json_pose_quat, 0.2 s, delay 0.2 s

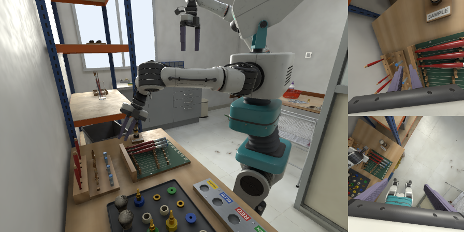R 440 -28 1338, 0 0 -100, 0 -100 0, 128. L 543 422 925, 20 47 -86, -46 -73 -50, 22. Base. Camera -148 869 1316, 59 -73 -34, -78 -62 -2
{"right": {"position": [0.440, -0.028, 1.338], "rotation": [0.001, -1.000, 0.000, 0.000], "gripper": 0.128}, "left": {"position": [0.543, 0.422, 0.925], "rotation": [0.262, -0.929, 0.259, -0.032], "gripper": 0.022}, "base": [0.000, 0.000, 0.000]}

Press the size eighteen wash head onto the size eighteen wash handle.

{"left": {"position": [0.563, 0.450, 0.928], "rotation": [0.227, -0.962, 0.120, -0.087]}}
